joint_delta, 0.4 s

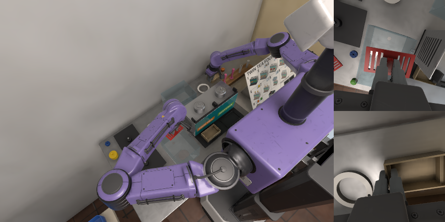R joints 81 35 62 64 -72 -57 46, 613 -274 24, 16 1 -99, 4 -100 0, 8. L joints 100 68 71 139 -75 -95 109, 373 208 213, 16 2 -99, 15 -99 0, 11. Torso joints 784. Base. Camera 5 389 1004, 50 -23 -83, -58 -80 -13

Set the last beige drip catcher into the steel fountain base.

R532530515551497460529497 L501501500501501499501497
